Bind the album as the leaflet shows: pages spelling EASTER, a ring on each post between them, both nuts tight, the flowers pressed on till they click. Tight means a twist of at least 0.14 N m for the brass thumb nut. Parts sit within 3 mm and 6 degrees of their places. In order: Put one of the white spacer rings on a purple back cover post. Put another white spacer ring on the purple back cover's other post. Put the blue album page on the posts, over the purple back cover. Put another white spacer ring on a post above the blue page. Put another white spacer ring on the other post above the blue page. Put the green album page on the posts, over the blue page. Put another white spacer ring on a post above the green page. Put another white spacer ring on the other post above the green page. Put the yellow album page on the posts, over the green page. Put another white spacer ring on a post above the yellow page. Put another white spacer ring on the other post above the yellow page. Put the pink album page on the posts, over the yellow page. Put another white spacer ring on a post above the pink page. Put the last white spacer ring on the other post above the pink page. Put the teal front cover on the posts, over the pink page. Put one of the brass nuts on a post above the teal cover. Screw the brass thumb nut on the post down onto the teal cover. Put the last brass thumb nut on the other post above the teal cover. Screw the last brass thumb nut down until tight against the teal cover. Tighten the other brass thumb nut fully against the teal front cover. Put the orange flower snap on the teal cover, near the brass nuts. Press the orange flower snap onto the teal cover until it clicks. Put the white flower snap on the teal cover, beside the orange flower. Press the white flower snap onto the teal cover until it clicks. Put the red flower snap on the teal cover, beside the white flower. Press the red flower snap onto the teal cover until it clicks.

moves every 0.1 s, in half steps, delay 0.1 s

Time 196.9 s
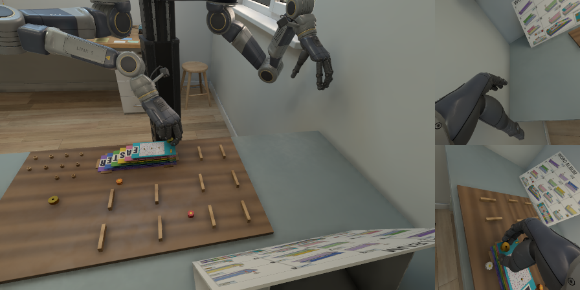C538 R474611392498600500588501453027t515526624i523567626m506568626r490541565l478540559e375539400 L587571435503600497444504583096t515512623i521394624m504394625r487393622l472396602e570585500

R500498498500444498500r500500501
R500498498500444498500e494534501
R500498500500444498500e492582502
R500498502500432500500e504614499
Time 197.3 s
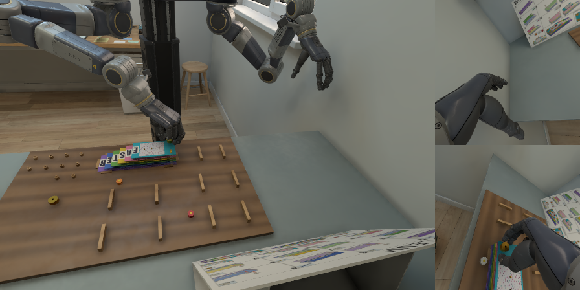C538 R474611392499600499600501494027t515526624i523567626m506568626r490540566l479539559e374536401 L587571435503600497444504583096t515512623i521394624m504394625r487393622l472396602e571586499

R498498500500414500500
R500500502502412500500
R502500502500424500500
R500500502498448500500t500505500i500494500m500494500
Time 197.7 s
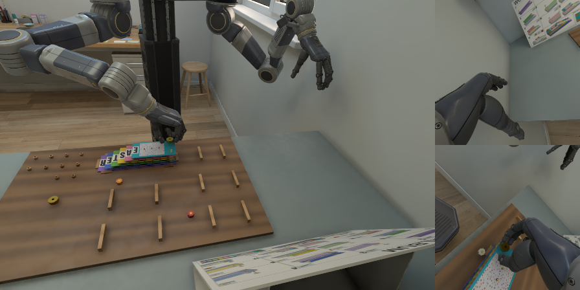C538 R474610392500600500587500550027t515526624i523567626m506568626r490540566l479539560e380555398 L587571435503600497444504583096t515512623i521394624m504394625r487393622l472396602e570585500

R498498500500476500500
R498498500500494502500i500494500m500494500
Rt499504500i500498499
R498502500498516500500t499504500m500499499e489496504
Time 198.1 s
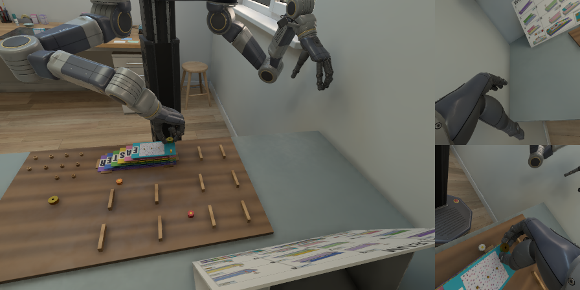C538 R475610392500600500572500569018t516530624i524562626m506563626r490540566l479539560e385556395 L587571435503600497444504583096t515512623i521394624m504394625r487393622l472396602e570585500

R498502500500540500500t500502499i500496499m500497498
R497500503500564500500t501507498i499493499m500494498r500500498l500500498e450490525
R497500503498584500500t502512496i499491498m500491497r500500497e444462526
R498498500498588500500t502513496l501500497e460412515
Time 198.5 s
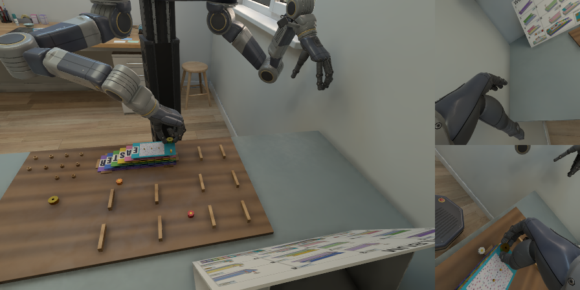C538 R475611392499600500592501539014t515532624i524560626m506562626r490540565l479540559e376552400 L587571435503600497444504583096t515512623i521394624m504394625r487393622l472396602e571586499

R498498500500574498500m499491496r500500497e485390505
R496500501500558498500r500500497l501500498e506400501
R496500501500552500500l500500498
R497498503500552500500m500492497r500500497l500500498
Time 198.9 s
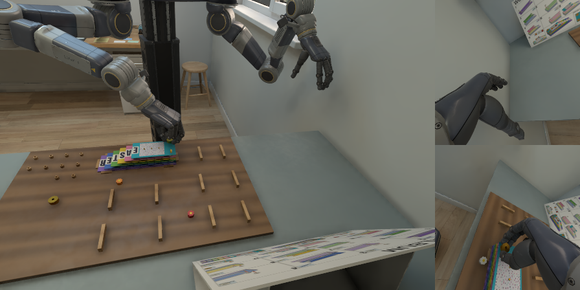C538 R475611392500600500600500492013t515533624i524560625m506561625r490540562l479540556e375535400 L587571435503600497444504583096t515512623i521394624m504394625r487393622l472396602e571585499

R497500503500554500500e511496496
R498500502498556500500r500501497l500501498
R498498500498556500500
R498500500498564500500
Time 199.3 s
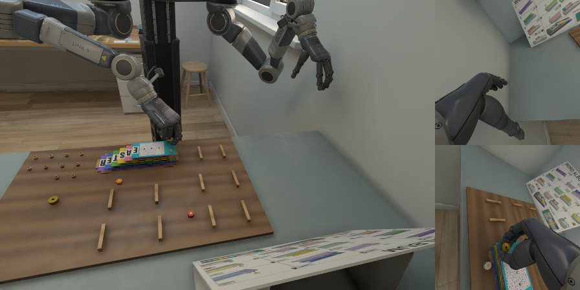C538 R475611392500600500589500454013t515533624i524560625m506561625r490540559l479540554e377532399 L587571435503600497444504583096t515512623i521394624m504394625r487393622l472396602e571586499

R498500502498586500500t503511496r500501498l500501498e554566466 Le498500500
R500498502500602500500
R500498500500608500500e616554457
R500498502500602500500m500493497r500501499
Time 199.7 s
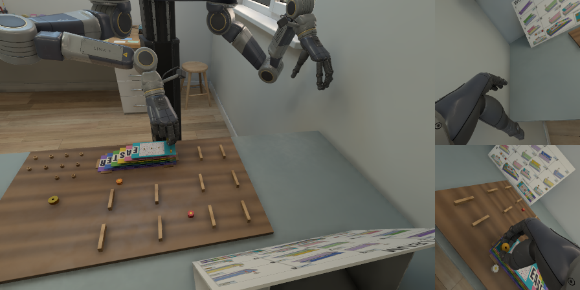C538 R475611392500600500546500411013t516533624i524560626m506561625r490542557l478541551e387546393 L587571435503600497444504583096t515512623i521394624m504394625r487393622l472396602e571585499

R501498504498584502500e599526477
R499500504500560502500t501508498i499496499m500496499e577490486
R498498502500530502500t500501500i500499500m500499500r500499500e545474492
Rt500499500i500501500m500501500
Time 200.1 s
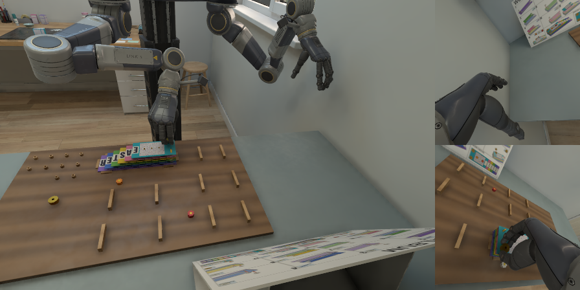C538 R475611392501600500484500401013t516532624i524560625m506561625r490542556l478541551e408552388 L587571435503600497444504583096t515512623i521394624m504394625r487393622l472396602e571586499

Rt500498500i500503500m500502500
R498498502500500500500t500497500i500504500m500503500
Rt500496500i500504500m500504500
Rt500498500
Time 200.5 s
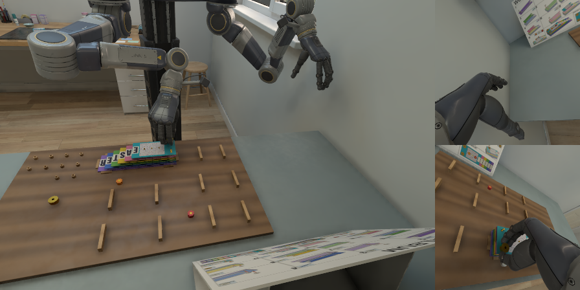C538 R475610392500600500480500402018t516530624i525563626m506563626r490541556l478541551e410550387 L587571435503600497444504583096t515512623i521394624m504394625r487393622l472396602e571586499

R498500500i500503500m500503500r500499502l500499502
Ri499502499r500499506l500499503
R498500500t499499500r500499505l501497504
R498500502500494500500i499501500l501499505
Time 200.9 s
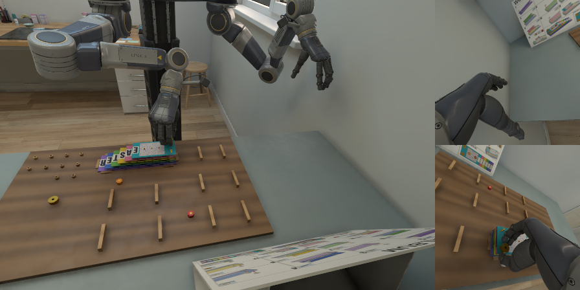C538 R475611392500600500480500402024t516528624i524567625m506567626r490540560l478540553e410550387 L587571435503600497444504583096t515512623i521394624m504394625r487393622l472396602e571586499

R498500502500486500500r500500502e490486500
R496498501500470500500r500500502l500500503
R496498501500450500500r500500502
R496498501500428500500r500500502l500500502e421466515
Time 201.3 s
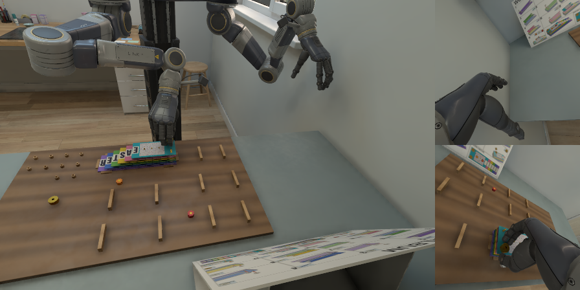C538 R475611392500600500492500400026t515527624i524568625m506567626r490540563l479539558e407547388 L587571435503600497444504583096t515512623i521394624m504394625r487393622l472396602e571585499

R498498500500408500500r500500502e395454526
R496500501502396500500e390448542
R497500503502394500500r500500502e403436545
R497498503502410498500
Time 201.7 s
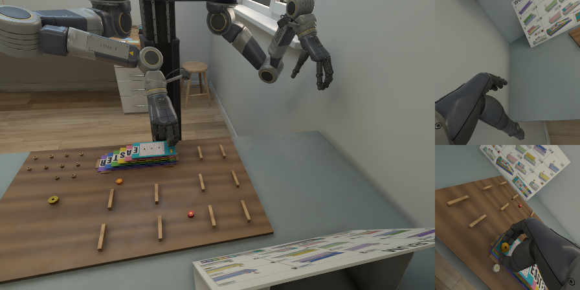C538 R475611392499600500555501416026t515527624i524568626m506567626r490540565l478539559e387538393 L587571435503600497444504583096t515512623i521394624m504394625r487393622l472396602e571586499

R498496498499434496500e465458526
R500498498500446498500e481482516
R500498498502450500500e484498510
R500498498502450498500e483518508
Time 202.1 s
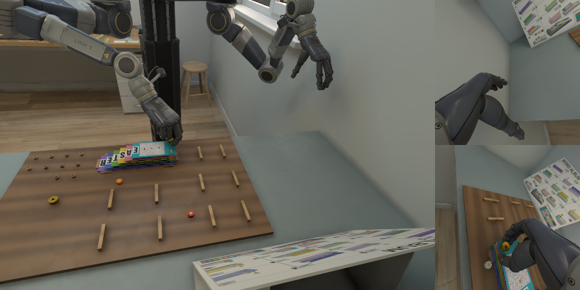C538 R474611392499600500593501463026t515527624i524568626m506567626r490540566l479539560e377529400 L587571435503600497444504583096t515512623i521394624m504394625r487393622l472396602e571586499

R500498500500450498500e484538503
R500498502500450500500e482570502
R498498502500448500500e486590503
R498500502500442500500e503592497
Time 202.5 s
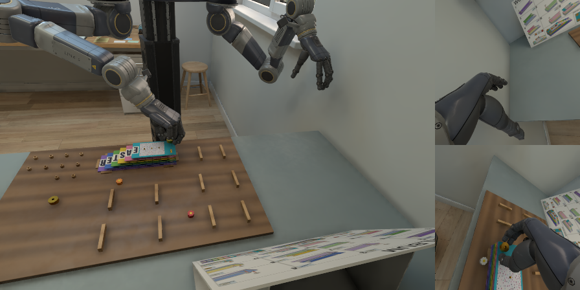C538 R474611392499600500600501499026t515527624i524568626m506567626r490540566l479539560e374542401 L587571435503600497444504583096t515512623i521394624m504394625r487393622l472396602e571586499

R498500500500426500500e527592490
R500500502500414500500
R500500502500420500500
R500500500500434500500t500503501i500495500m500495500
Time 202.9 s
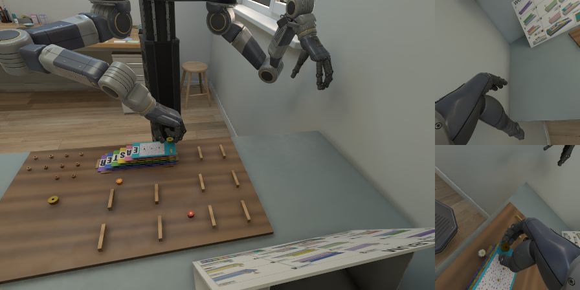C538 R474610392500600500589500546026t515527624i524568626m506567626r490540566l479539560e379555399 L587571435503600497444504583096t515512623i521394624m504394625r487393622l472396602e571585499

R500498502500462500500m500494500
R498498502498486500500t500504500i500494500m500494499
R498500500498498500500t500505500i500494500m500498499
R498500500500506500500t500506500i500494500
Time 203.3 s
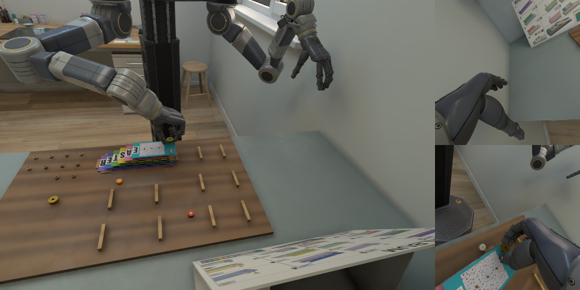C538 R474610392500600500570500571019t515529625i524563626m506563626r490540566l479539560e386557395 L587571435503600497444504583096t515512623i521394624m504394625r487393622l472396602e571586499

R498500500500530500500t500502500i500499500e477490509
R496500501498556500500t500505498i499497498m500496498r500500499
R496500501498578500500t501510496i499494497m500493497r500500497l500500497
R498500500500592500500t502514495i499492497m499490496l501500497e448440523
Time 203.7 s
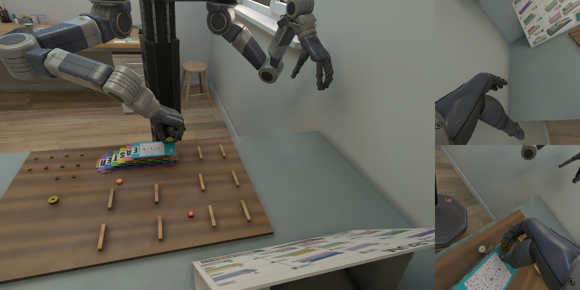C538 R474611392500600500584500555015t515532625i524561626m506564626r490540566l479539560e381555397 L587571435503600497444504583096t515512623i521394624m504394625r487393622l472396602e571586499

R498498500500584498500t502512496r500500497e470398511
R498498500500566498500i498493498r500500497l501501498e495398503
R498498500500554500500l501500498
R497498503500552500500m500492498r500500497l500500498
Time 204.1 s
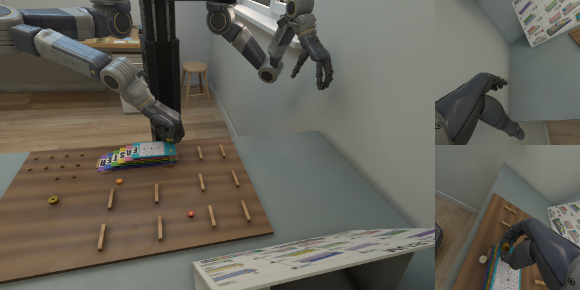C538 R474611392500600500600500498012t515534624i525560625m505562625r491540563l479540556e374538401 L587571435503600497444504583096t515512623i521394624m504394625r487393622l472396602e571586499

R497498503498554500500r500500497l500500498e513470495
R497500503500554500500
R498500500500556500500r499501497l500501498
R498500500498558500500
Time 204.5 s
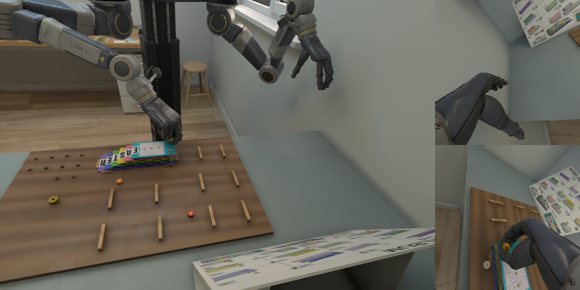C538 R474611392500600501589501455013t515534624i524560625m505562626r491540559l479540554e376535399 L587571435503600497444504583096t515512623i521394624m504394625r487393622l472396602e571586499

R498500500498574500500
R498498500498592500500t501510497m501493497r500501499l500501498e568564463
R500498500498604500500t500511497i498491497e603552454
R500500500500608500500r500501499
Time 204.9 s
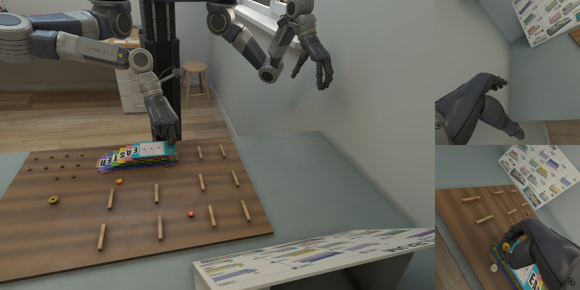C538 R475611392500600500556500417013t516533624i524560626m506561626r490541557l478541552e384546395 L587571435503600497444504583096t515512623i521394624m504394625r487393622l472396602e571586499

R498500502500596500500i498492497r500501499e611546474
R497498503498576502500t502513496i498493498r500502499e592512482
R497498503498548502500t502512496i499494498
Rt502509498i499496499m499496498e521522502
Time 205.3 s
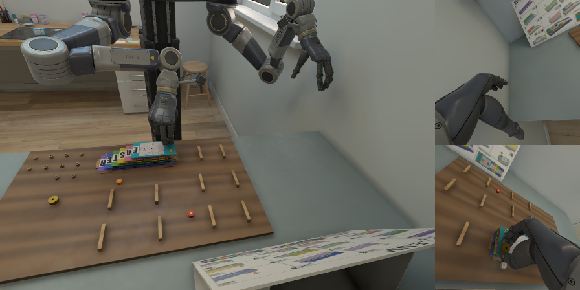C538 R475611392501600500489500401013t515532624i524559625m507561625r490542556l478542551e406554388 L587571435503600497444504583096t515512623i521394624m504394625r487393622l472396602e571586499

Re497536507
Rt501505499i499497499m500497499e498534509
R498500500500502500500t500501500i500499500m501499500
R498500500500492500500t499499500i500501500m501501500
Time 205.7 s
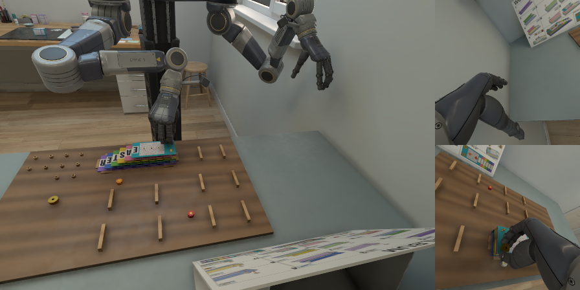C538 R475611392500600500481500402013t515532624i524560626m506562625r490543556l478542551e408560389 L587571435503600497444504583096t515512623i521394624m504394625r487393622l472396602e571586499

R497498503500466500500t499498500i500502500m500502500
R496498501500438500500t499497500i500503500m500504500e432468506
R496500501500412500500t500495500i500506500m500505500r500499501l500499501e401452517
R496500501502396500500i499505500r500499502
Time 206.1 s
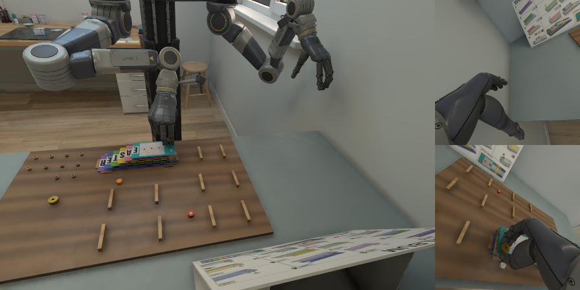C538 R475611392500600500505500400019t515530625i525562626m506564626r490543556l478542551e401557390 L587571435503600497444504583096t515512623i521394624m504394625r487393622l472396602e571586499

R496498501502394500500t500498500m500502500r500498506l500499504e384446543
R497498503500400498500r500499504l500499504e415434541
R498498502500416498500r500499507l501499506
R500498500502432498500
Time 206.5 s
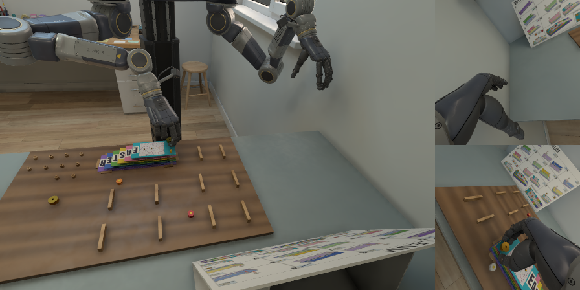C538 R474611393499600500573501432027t515526625i524567626m507568626r490541561l478540554e379544398 L587571435503600497444504583096t515512623i521394624m504394625r487393622l472396602e571586499

R500498500502438498500r500499504l500500503
R498496498500442498500l500500502
R499496496500446498500e497496503
R500498498500446498500e488554502
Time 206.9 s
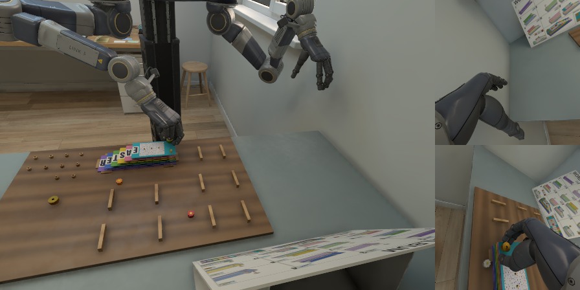C538 R474611392499600500597501474027t515526625i524567626m507568626r490540566l478540559e376532400 L587571435503600497444504583096t515512623i521394624m504394625r487393622l472396602e571586499

R500498500502444500500e490590500
R500498500500432500500e506614499
R500500500500414500500
R498500502500410500500
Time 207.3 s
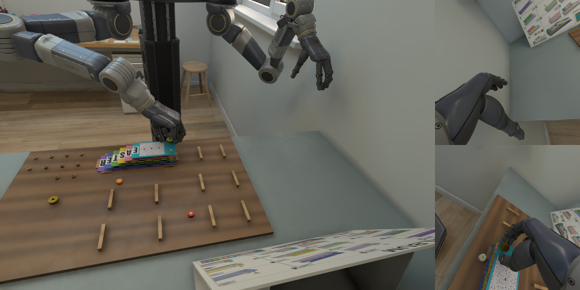C538 R474610392500600500598500518026t515526625i524567626m507568626r490540566l478539559e374549401 L587571435503600497444504583096t515512623i521394624m504394625r487393622l472396602e571586499

R500500502500420500500
R500498502500444500500t500506500i500493500m500494500
R500500502500472500500
R498500500t500506500i500493500m500494500
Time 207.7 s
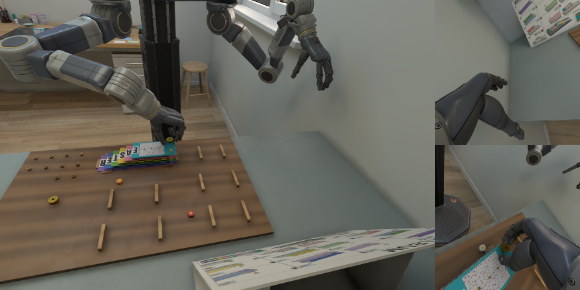C538 R474611392500600500573500569024t515527625i524566626m507567626r490540566l478539559e385556396 L587571435503600497444504583096t515512623i521394624m504394625r487393622l472396602e570586499

Rt500505499i500493499m500493499
R498500500498514500500i500496499m500497499e492490502
R498500500498540500500t501509497i499495498m499494497r500501498l500500499
R496500501500566500500t502515495i498493497m499493496r500500497l501500497
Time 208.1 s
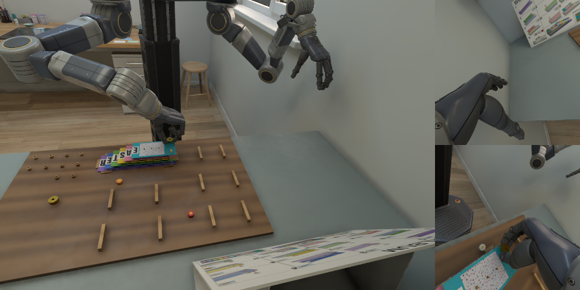C538 R475611392500600500573500569015t514531625i524560626m507562626r490540566l478539559e385556395 L587571435503600497444504583096t515512623i521394624m504394625r487393622l472396602e570586499

R496500501500588500500m499492496e445470528
R498500500498592500500r500500497e455418518
R498498500498576500500r500500497l501500498e481392506
R498498500500560498500i498492497l500500498e502400500 Le502500500
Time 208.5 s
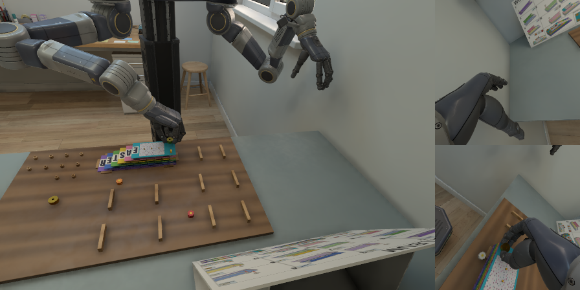C538 R474611392499600500599501517013t514534624i524560626m506562625r491540562l479539557e375547400 L587571435503600497444504583096t515512623i521394624m504394625r487393622l472396602e570585499

R498500502500554498500i498491497r500500497l500500498
R497500503500552498500l500500498
R497500503500552500500r499501497l500501498
R497498503500554500500
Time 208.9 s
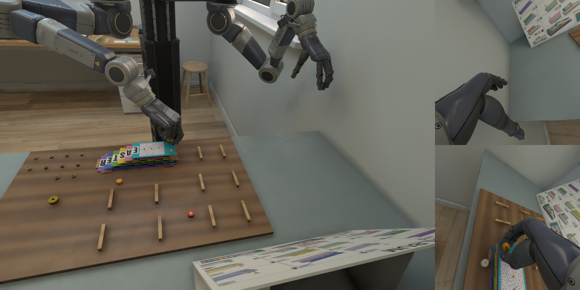C538 R474611392500600500597500475013t514534624i524560625m506562625r491540559l479539554e376530400 L587571435503600497444504583096t515512623i521394624m504394625r487393622l472396602e571585500

R498498502500554500500
R498500500500560500500r500501499l500501498
R498498500498578500500e545562472 Le500500502
R500498500498596500500
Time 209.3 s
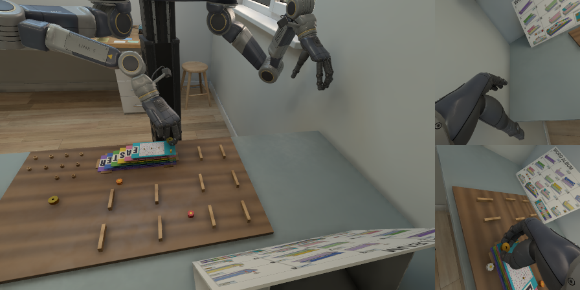C538 R475611392500600500578501437013t514534624i524561625m506562625r490541557l478541552e378539398 L587571435503600497444504583096t515512623i521394624m504394625r487393622l472396602e571585499

R500498500500606500500t502512496r500501499e609554456
R500498500500606500500
R498500502498590502500e607534475
R497500505498570502500t502510497i499494498m500495498r500501500e586502484
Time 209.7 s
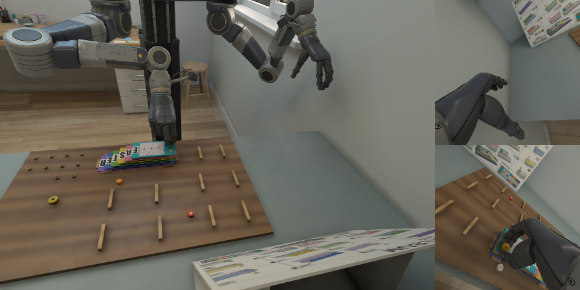C538 R475611392501600500514500401013t514533624i524560625m506561625r490542556l478541551e398552390 L587571435503600497444504583096t515512623i521394624m504394625r487393622l472396602e571585500

R497498503500540502500t501503499i500498499m500498499r499500500e549480490
R498498500500514500500t500499500i500501500m500501500r500499500
Rt500498500i500502500m500502500r500499500e508486498
Rt500497500i499504500m500503500
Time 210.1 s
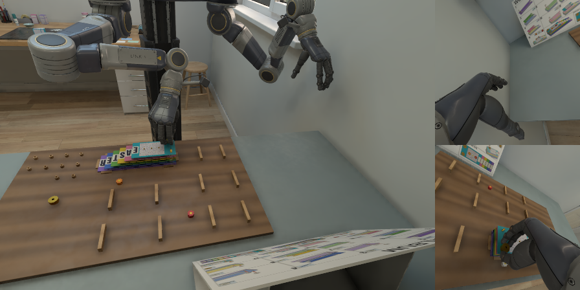C538 R475611392500600500480500402015t514532624i524561625m506562625r490542556l478541551e409551388 L587571435503600497444504583096t515512623i521394624m504394625r487393622l472396602e571585500

Rt500496500i500504500m500504500
Ri500504500m500503500
Rt501498500i500503500r500499502l500499501
Rt501499500r500499506l500499503
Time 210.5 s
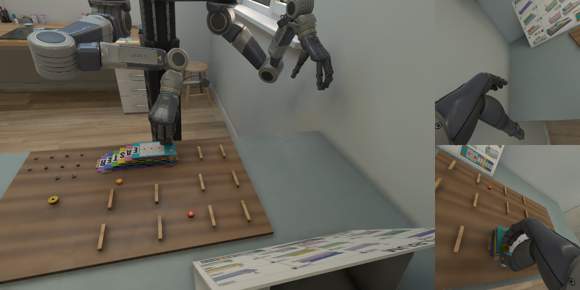C538 R475611392500600500480500402023t514528624i524565625m506566625r490542556l478541551e410550387 L587571435503600497444504583096t515512623i521394624m504394625r487393622l472396602e571585500

R497498503500498500500l501498506
R497498503500492500500m501501500
R498500502500482500500t500499500r500500502
R498500502500464500500r500500502l500500502
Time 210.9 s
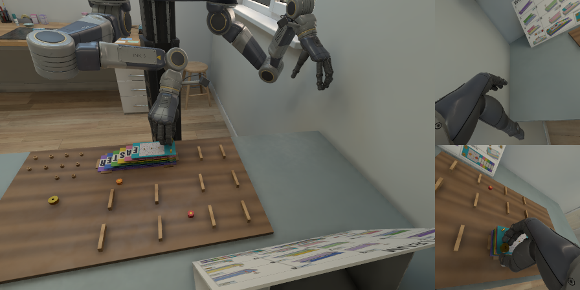C538 R475611392500600500485500401025t515527624i524567625m506567625r490541562l479539556e408549388 L587571435503600497444504583096t515512623i521394624m504394625r487393622l472396602e571585500

R498498500500446500500r500500502l500500502
R496498501500426500500r500500502e420462517
R496500501500410500500r500500502l500500502
R496500501500402500500e394448539
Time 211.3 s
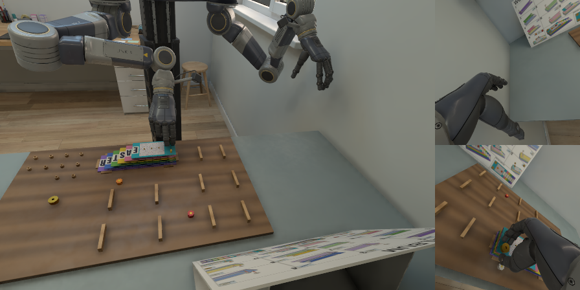C538 R475611392500600500522500403026t514527624i524567625m507568625r490540564l479539558e397544389 L587571435503600497444504583096t515512623i521394624m504394625r487393622l472396602e571585500

R496498501502406500500
R496498501502420498500e450438535
R498498500502434498500e470450525
R500498500500440498500e477474517
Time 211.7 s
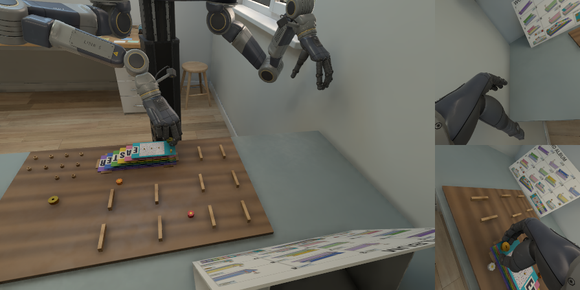C538 R474611393499600500579501439026t514527624i524567625m507568625r490540566l478539560e380532397 L587571435503600497444504583096t515512623i521394624m504394625r487393622l472396602e571585500

R500498498500444498500e486490511
R498498498500448500500e495494505
R500498498500450500500
R500498500500450500500e484568499
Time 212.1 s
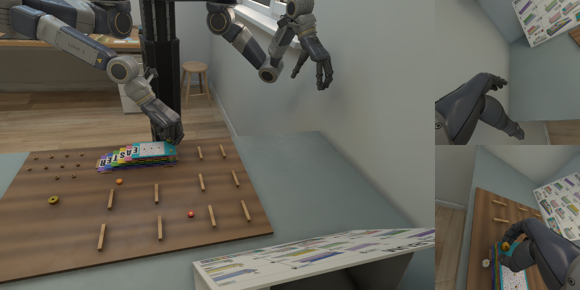C538 R474611392499600500597501477026t514527624i524567625m507568625r490540566l478539560e377528400 L587571435503600497444504583096t515512623i521394624m504394625r487393622l472396602e571585500

R500500502502438500500e478630503
R498500502502424498500e502632500 Le499502496
R498500502500424498500
R500498502498432500500
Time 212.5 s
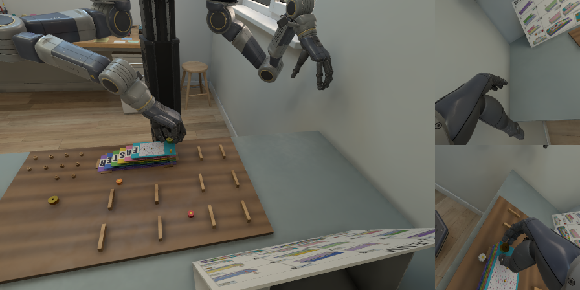C538 R474611392500600500597500523026t514526624i524567625m507568625r490540566l478539560e375549400 L587571435503600497444504583096t515512623i521394624m504394625r487393622l472396602e570585500

R500498502500452502500t501504500i500495500m500495500
R498500502500478500500
Ri500495500m500495500
Rt500503501i500494500
